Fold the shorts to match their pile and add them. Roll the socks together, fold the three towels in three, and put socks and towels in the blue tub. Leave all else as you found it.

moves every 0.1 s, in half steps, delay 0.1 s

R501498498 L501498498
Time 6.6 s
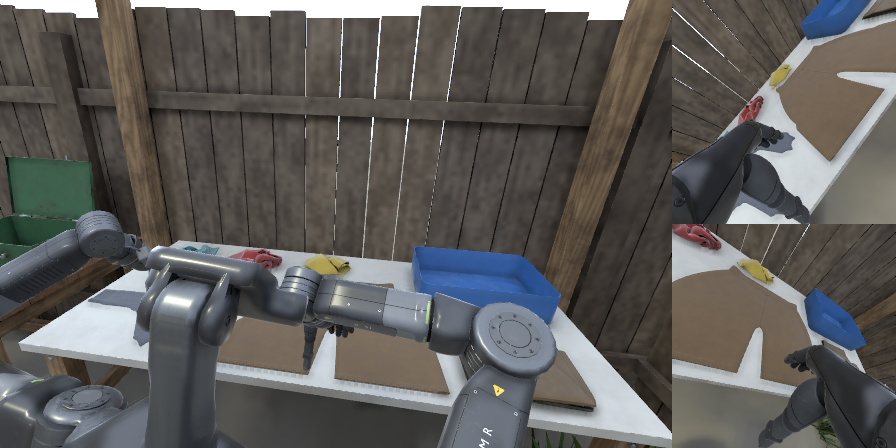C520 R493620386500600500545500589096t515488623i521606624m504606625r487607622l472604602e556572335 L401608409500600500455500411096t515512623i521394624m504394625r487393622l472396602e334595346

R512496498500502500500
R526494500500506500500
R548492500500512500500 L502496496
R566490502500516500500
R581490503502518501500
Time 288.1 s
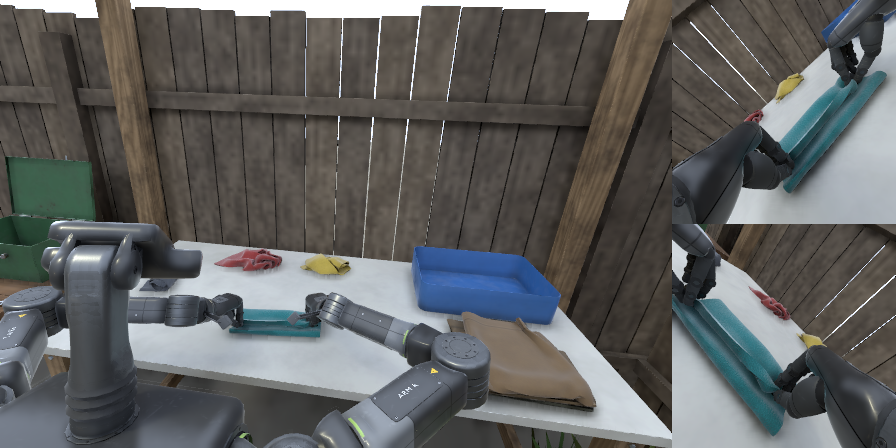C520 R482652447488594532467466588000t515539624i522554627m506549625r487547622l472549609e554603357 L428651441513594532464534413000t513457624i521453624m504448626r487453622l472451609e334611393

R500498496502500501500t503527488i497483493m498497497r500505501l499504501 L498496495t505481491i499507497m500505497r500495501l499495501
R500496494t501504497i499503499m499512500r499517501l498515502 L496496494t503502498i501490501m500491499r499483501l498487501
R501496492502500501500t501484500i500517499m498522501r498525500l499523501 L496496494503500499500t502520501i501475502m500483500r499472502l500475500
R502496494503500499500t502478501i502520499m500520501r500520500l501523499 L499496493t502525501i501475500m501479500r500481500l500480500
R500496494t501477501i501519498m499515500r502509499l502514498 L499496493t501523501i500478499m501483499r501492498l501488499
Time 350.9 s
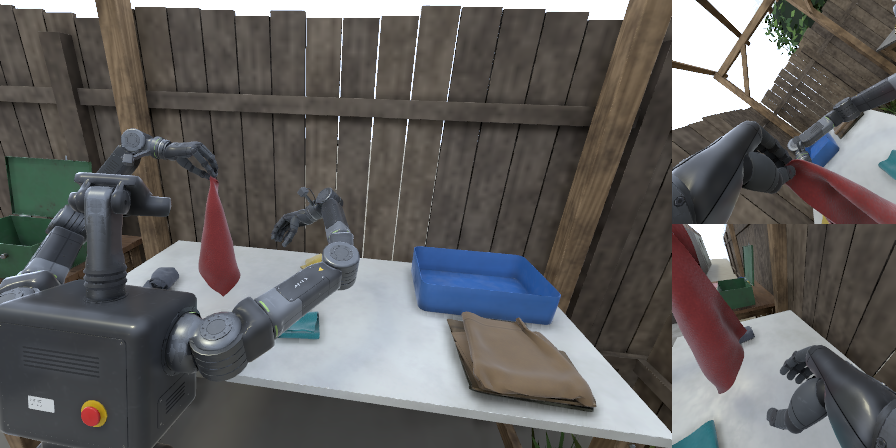C520 R450608499453579460435500576051t515514625i521581625m504580625r488581621l472583610e501593427 L402549483565574515425562523000t517461624i519444627m503448627r487453621l472451609e308585458

hold
hold
hold
hold
hold
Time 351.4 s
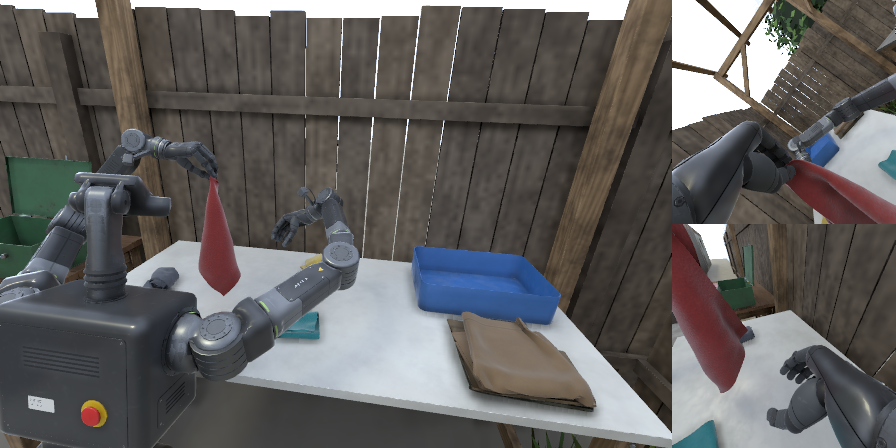C520 R450608499453579460435500576051t515514625i521581625m504580625r488581621l472583610e501593427 L402549483565574515425562523000t517461624i519444627m503448627r487453621l472451609e308585458

hold
hold
hold
hold
hold
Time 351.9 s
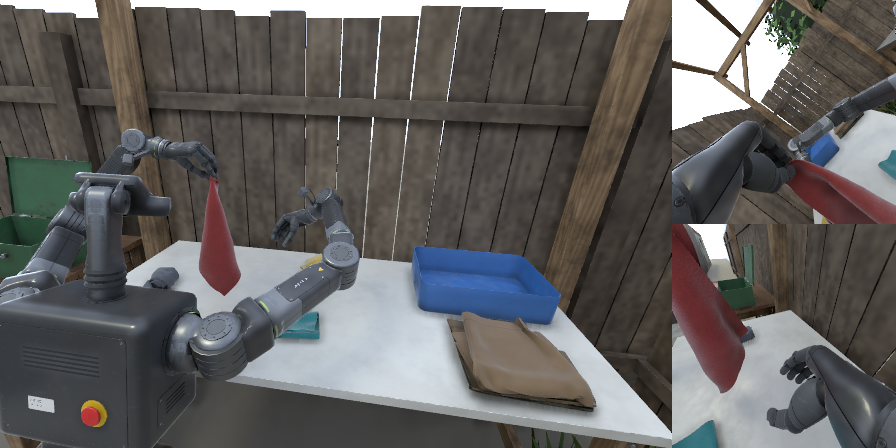C520 R450608499453579460435500576051t515514625i521581625m504580625r488581621l472583610e501593427 L402549483565574515425562523000t517461624i519444627m503448627r487453621l472451609e308585458

hold
R496498500 L499496497503502499500
R493500501 L498496495504506500500
R490504502500498500500 L499498493506508500500
R488504504503496499500 L499498493509510499500
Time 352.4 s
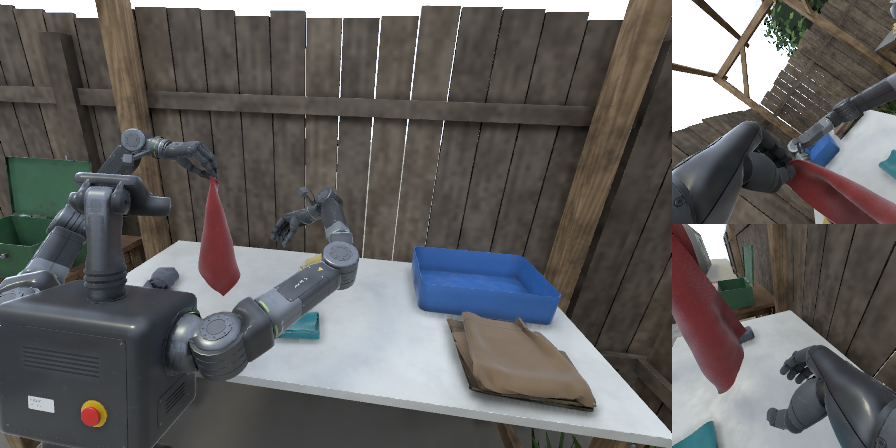C520 R450608499453579460435500576051t515514625i521581625m504580625r488581621l472583610e500593428 L402549482566574515425561527000t517461624i519444627m503448627r487453621l472451609e309585459

R485504505503496499500 L499498493511512500500e506500500
R482504506501496498500 L498498490511514500500
R483506504501496498500 L498496488511514500500
R483508504500496500500 L498498490511514500500
R484506506500496500500 L499496493512514498500
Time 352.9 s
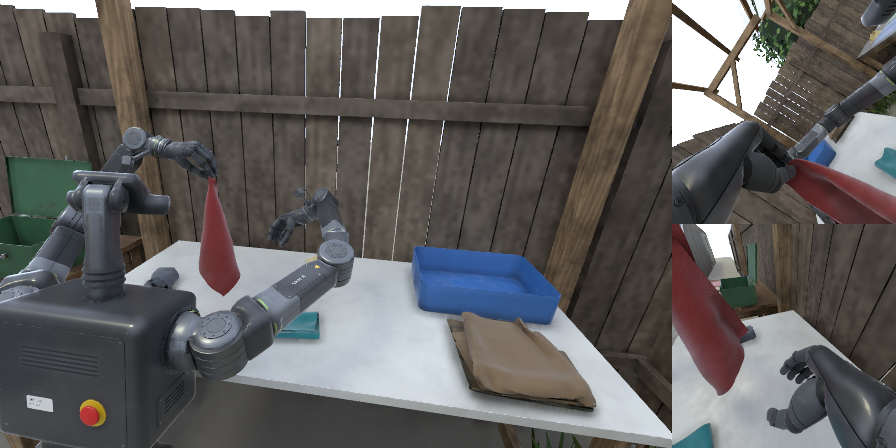C520 R446610500456580459432500573051t515514625i521581625m504580625r488581621l472583610e498593430 L402549481567573514429558538000t517461624i519444627m504448627r487453621l472451609e311585459

R484504506501496498500 L499498491511514500500
R484504506503496499500 L499498491511514500500
R483504504503496499500 L498496488511514500500
R483506504500496500500 L498496490511514500500t501472487
R482506506501496498500 L499498491511514500500
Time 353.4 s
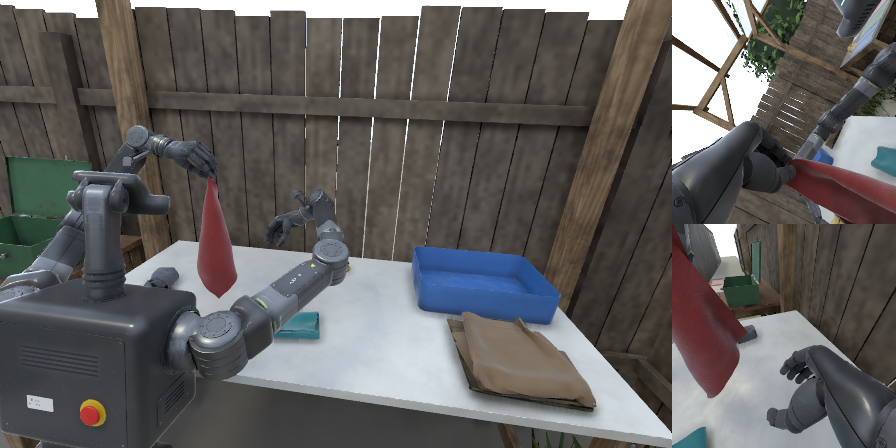C520 R443612503457580458430500571051t515514625i521581625m504580625r488581621l472583610e494594433 L402549479569571513434554552000t518461624i519444627m504448627r487453621l472451609e314585460

R482506506501496498500 L499498491511514500500
R485504505501496498500 L499498491510514498500
R485504505500496500500 L498496490510514498500
R482504506502496501500 L499498491511516500500
R485506505502496501500 L499498491511514500500
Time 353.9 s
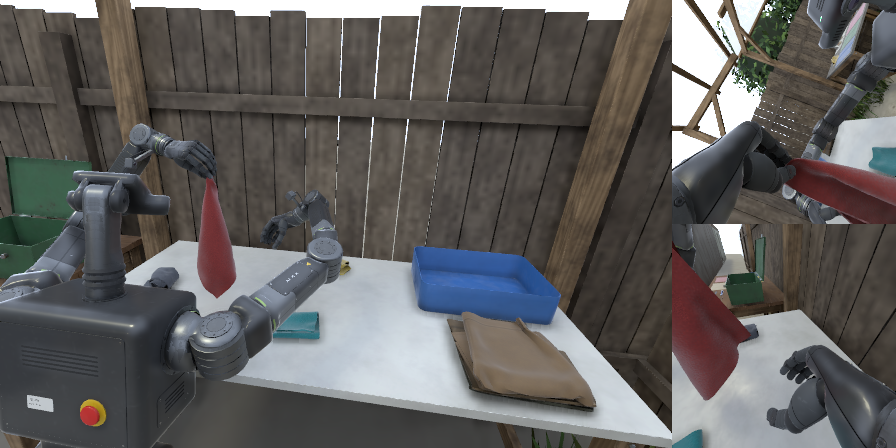C520 R439614505460580456427500568051t515514625i521581625m504580625r488581621l472583610e489594437 L402548477571569510443549566000t518461624i519444627m504448626r487453621l472451609e319585461

R485504505503496499500 L499498491511512500500
R488502502 L499498491508510501500
R491500501501498498500 L499496493506508500500
R496500500
hold
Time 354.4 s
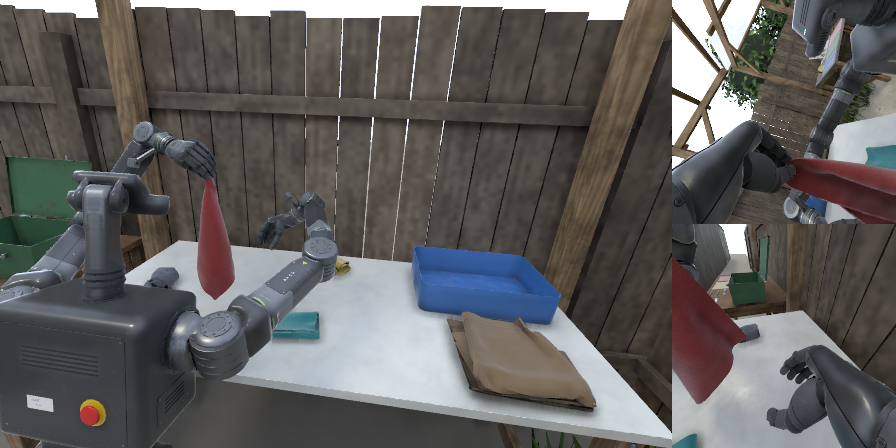C520 R436615506461581456425500566051t515514625i521581625m504580625r488581621l472583610e487595439 L402548476572569509449544574000t518461624i519444627m504448626r487453621l472451609e321584461

R499498497
hold
hold
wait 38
R490498498500498500500
R478500500500494500500
